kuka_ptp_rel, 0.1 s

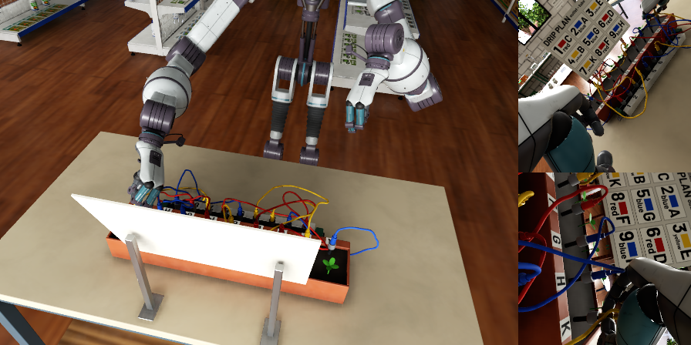R joints 61 27 -36 61 27 -41 -28, 990 -342 127, 47 -44 -76, 78 61 13, 0, tips 21 43 132, 29 69 135, 9 55 78. L joints 45 33 -21 120 33 -99 12, 655 223 259, 6 16 -98, -94 33 0, 14, tips 24 -34 133, 26 -83 135, 9 -54 93. Torso joints 552. Base. Camera 1589 101 861, -74 -13 -66, -21 98 4

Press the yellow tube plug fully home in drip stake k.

R: PTP_REL {A1 -0.08, A2 0.07, A3 0.03, A4 0.28, A5 -0.08, A6 -0.15, A7 0.12}
L: PTP_REL {A1 -0.03, A2 0.02, A3 0.02, A4 0.06, A5 0.01, A6 -0.01, A7 0.02}
L: GRIP(14.4)
